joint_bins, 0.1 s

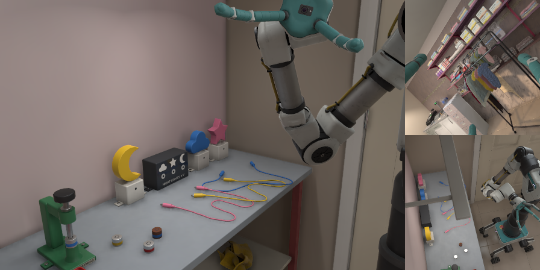R joints 34 1 -47 132 -107 51 -29, 172 289 572, -23 96 14, 23 19 -95, 175, tips 0 -96 200, 83 48 200, -83 48 200. Torso joints 472. Base. Camera 36 719 520, 52 -81 -29, -85 -53 -2

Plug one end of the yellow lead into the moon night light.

119 131 131 123 150 107 150 255 128 128 128 128 128 128 128 128 128 128 128 128 128
